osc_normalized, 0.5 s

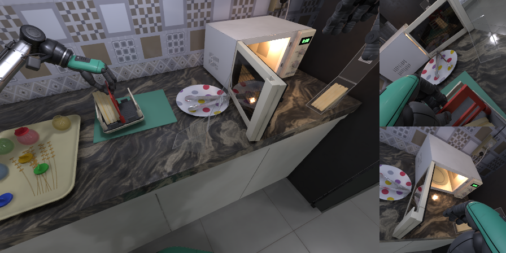R 428 -204 396, 0 0 -100, 100 0 0, 96, tips 15 -12 123, 21 106 124, 4 106 125, -13 107 122, -28 104 102. L 549 382 161, 6 -15 -99, -39 90 -16, 0, tips 17 -45 123, 22 -60 125, 4 -56 125, -12 -53 121, -28 -57 109. Base. Head 8 43. Camera 107 13 484, 69 11 -72, 15 -99 -1

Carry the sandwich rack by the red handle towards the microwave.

[0.000, 0.000, 0.000, 0.000, 0.000, 0.000, -1.00, 0.000, 0.000, 0.000, 0.000, 0.000, 0.000, 0.000, 0.000, 0.000, 0.000, 0.000, 0.000, 0.000, 0.000, 0.000, -0.002, 0.000, 0.042, 0.000, 0.000, 0.000, 1.00, 0.000, 0.000, 0.000, 0.000, 0.000, 0.000, 0.000, 0.000, 0.000, 0.000, 0.000, 0.000, 0.000, 0.000, 0.000, 0.000, 0.000, 0.000, 0.000, 0.000]
